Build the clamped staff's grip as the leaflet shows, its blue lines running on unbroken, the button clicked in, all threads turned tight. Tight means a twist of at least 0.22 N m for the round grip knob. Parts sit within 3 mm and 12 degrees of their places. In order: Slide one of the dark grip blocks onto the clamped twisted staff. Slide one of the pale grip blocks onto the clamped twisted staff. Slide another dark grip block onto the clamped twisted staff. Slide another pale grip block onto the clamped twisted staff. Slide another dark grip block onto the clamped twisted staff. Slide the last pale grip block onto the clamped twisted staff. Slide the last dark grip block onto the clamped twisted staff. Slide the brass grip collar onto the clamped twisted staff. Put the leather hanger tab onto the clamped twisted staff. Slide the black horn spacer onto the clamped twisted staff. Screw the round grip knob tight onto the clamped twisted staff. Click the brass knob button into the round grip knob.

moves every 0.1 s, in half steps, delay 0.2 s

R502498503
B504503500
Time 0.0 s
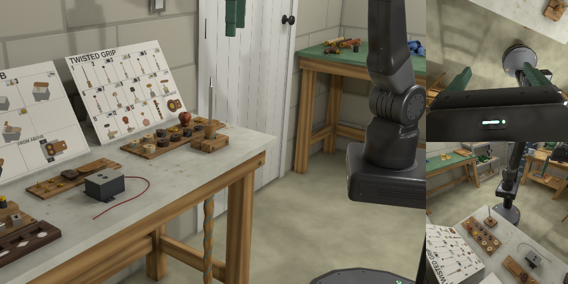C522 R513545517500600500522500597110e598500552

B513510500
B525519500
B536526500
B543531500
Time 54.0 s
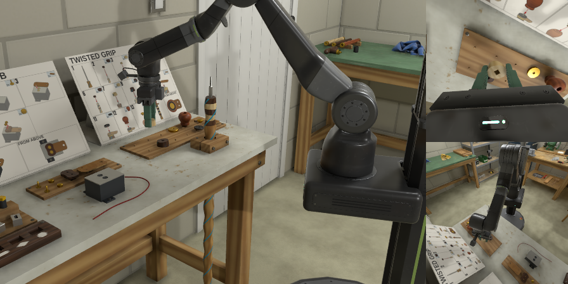C522 R454632612500600500514500599036e525524577

R545400496499466498500
R546402495502466499500
R553404495502466499500
R562412494500466500500
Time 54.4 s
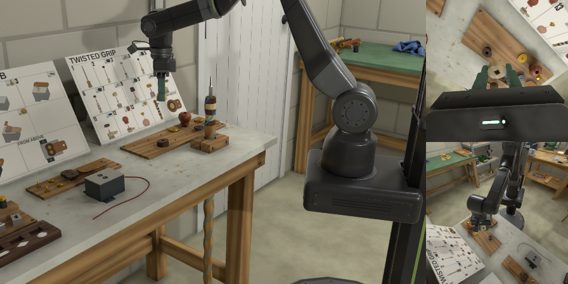C522 R464610611499600500488500599036e539511574

R578436493499472498500
R595460492499478498500
R603482492500482500500
R601496491500488500500
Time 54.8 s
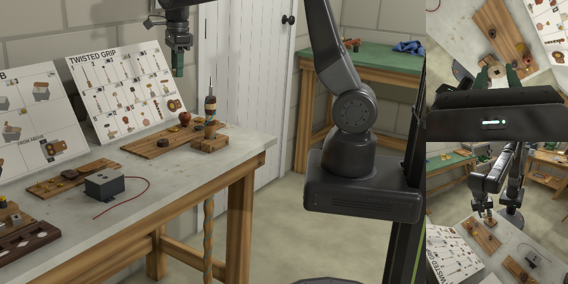C522 R478592610499600500464500593036e556502571

R577502491500492500500
R549502495501494497500
R523500499
R507500500500500500500
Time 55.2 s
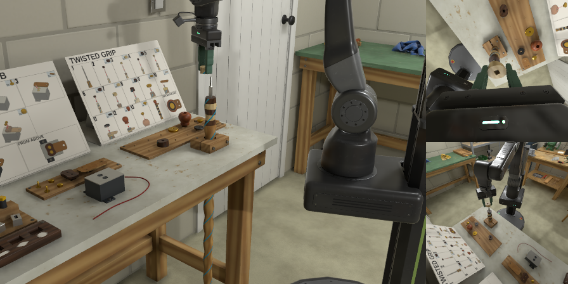C522 R498591608499600500455500589036e573496567

hold
hold
R501506497
R501516497
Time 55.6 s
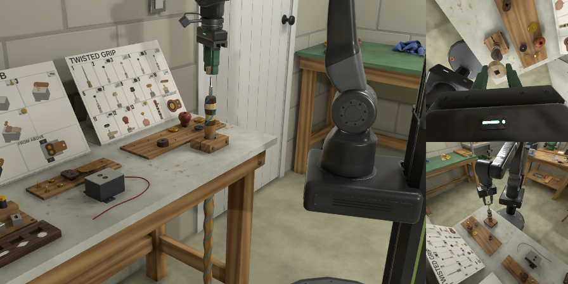C522 R501591608500600500454500589036e575495566

R502522499
R500524500
R500530500
R502534499
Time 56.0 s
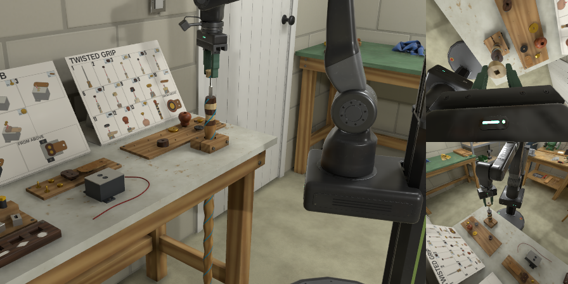C522 R501594608500600500454500589036e574495567

R502532499
R502526499
R502530499
R502536499
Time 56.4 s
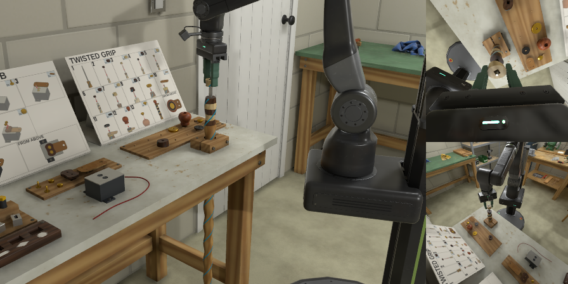C522 R501600608500600500454500589036e571496568

R500530500
R502522499
hold
hold
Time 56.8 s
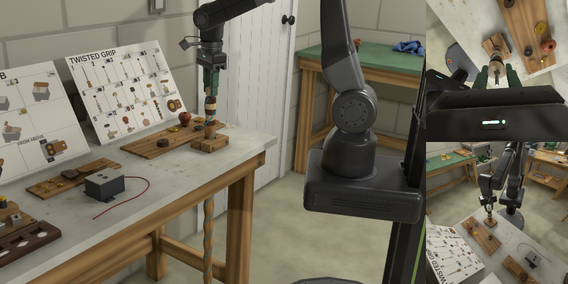C522 R501608608500600500454500589036e567497569

hold
R502500499500500500513
hold
hold
R500498500
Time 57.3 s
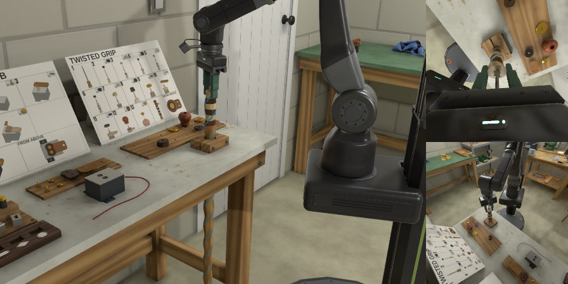C522 R501609608500600500454500589036e566498569

hold
hold
hold
hold
